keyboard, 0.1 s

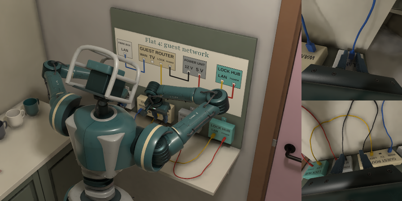R 25 1110 1474, 16 95 27, -86 0 51, 45. L -181 1201 1735, 16 95 27, -85 -1 53, 25. Base. Camera 1284, -1 56 83, 100 2 0

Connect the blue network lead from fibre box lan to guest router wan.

L> a2 r8 s5
